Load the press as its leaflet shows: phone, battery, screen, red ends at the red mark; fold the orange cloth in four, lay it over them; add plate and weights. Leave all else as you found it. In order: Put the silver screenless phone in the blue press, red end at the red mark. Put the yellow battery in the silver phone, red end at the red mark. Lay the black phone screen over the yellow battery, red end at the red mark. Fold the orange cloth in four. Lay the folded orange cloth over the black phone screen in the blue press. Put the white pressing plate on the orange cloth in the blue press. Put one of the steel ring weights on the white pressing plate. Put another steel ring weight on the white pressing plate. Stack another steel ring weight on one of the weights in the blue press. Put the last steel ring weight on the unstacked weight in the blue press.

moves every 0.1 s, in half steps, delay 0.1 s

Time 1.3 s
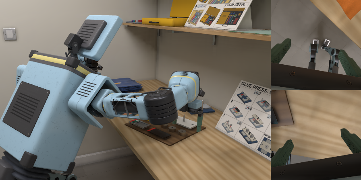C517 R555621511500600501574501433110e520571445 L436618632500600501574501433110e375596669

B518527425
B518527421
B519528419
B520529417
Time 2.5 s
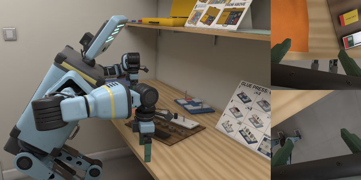C517 R505621457501600501510501401110e436571430 L498618626500600501511501401110e476596694

B517524431
B515522435
B513521441
B512519447
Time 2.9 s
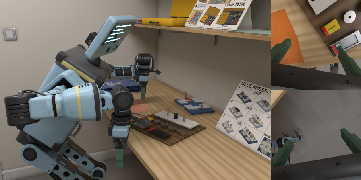C517 R489621450501600501492501400110e412571438 L511618618500600500493500400110e506596687

B511516453
B509514460
B507512467
B506509474
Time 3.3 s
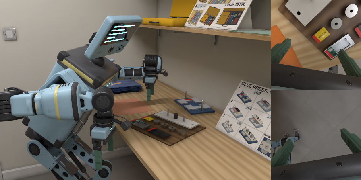C517 R473621447501600500477501403110e396571446 L522618609500600500477501403110e525596679

B504507481
B502504489
hold
hold
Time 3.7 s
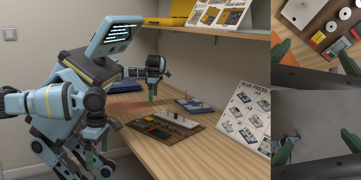C517 R468621446501600500472501404110e390571450 L524618606500600500472500404110e533596675

hold
hold
hold
L494506496500480500465e499482504
L490512489500458500500e499458509
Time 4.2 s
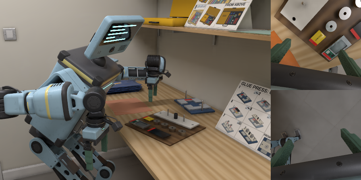C517 R468621446501600500472501404110e390571450 L524618606501600500473500404110e533596675

L484516484500440500500e498438511
L481520483500426500500e497436510
L481522481498420501500e499458496
L481522481498418501500e503486490
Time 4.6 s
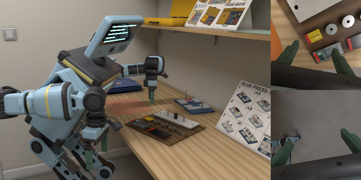C517 R468621446501600500472501404110e390571450 L522621604501600501506501400075e533585677

L478524480498418501500e506500481
L478524480500418500500e508502480
L479524482500416500500e507504477
L478522480500416500500e508504480
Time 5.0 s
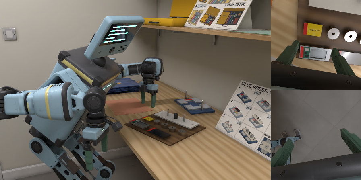C517 R468621446501600500472501404110e390571450 L517626599500600501568500427075e534583673

L478524480501418502500e508502480
L480524479500418500500
L480524479500418500500
L479524482500418500500
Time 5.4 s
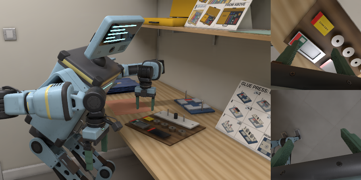C517 R468621446501600500472501404110e390571450 L512631595500600501598500479075e535584668

L479522482500418500500
L481522481500420500500e505502473
L481520483500430500500
L485516486499442498500
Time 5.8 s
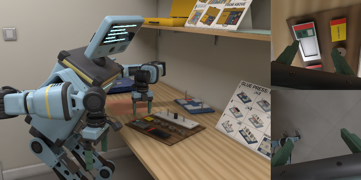C517 R468621446501600500472501404110e390572450 L508636591500600501592500539075e537585662

L490512491500454500500
L494510494500468500500
L496504495500482500500
hold
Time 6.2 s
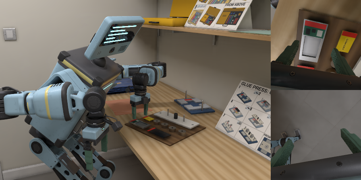C517 R468621446501600500472501404110e390572450 L505639588500600500573500568075e537586659

L500500500
hold
L500502500
L499514492500502500500
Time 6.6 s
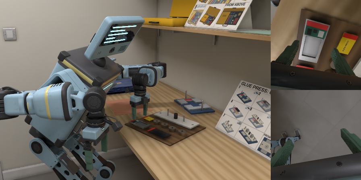C517 R468621446501600500472501404110e390572450 L505640588500600500571500570075e537587658

L499528485500504500500
L498534488500504500500
L500532494500504500500
L499526498
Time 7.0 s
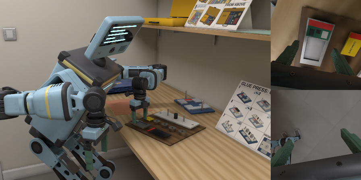C517 R468621446501600500472501404110e390572450 L505645586500600500573500568075e538590656

L499520498
L500512500
hold
L500500500
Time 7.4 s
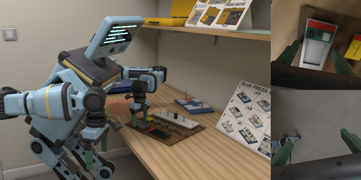C517 R468621446501600500472501404110e390572450 L505649586500600500573500568075e538593656

L500500500500500500475
hold
L500500500
hold
hold
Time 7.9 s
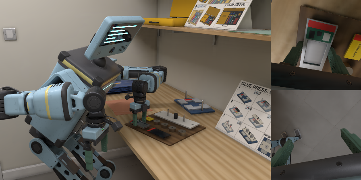C517 R468621446501600500472501404110e390572450 L505649586500600500573500568058e538593656

hold
L500472500
L500442500498500501490e499460503
L503422503
L513420513
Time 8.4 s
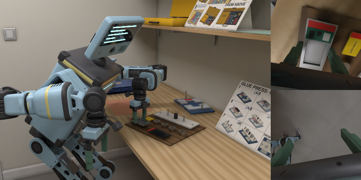C517 R468620446501600500472501404110e390572450 L505643586500600500573500568058e538589656

L539442539501504502500
L567470566501510502500
L584490585500512500500
L589500592499512498500e461510613
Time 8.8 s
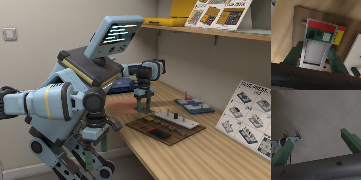C517 R468621446501600500472501404110e390571450 L513631593499600500576501565058e535583668

L590504594502512499500e456504604
L591504591502512499500
L591502591499514498500
L592504593499514498500
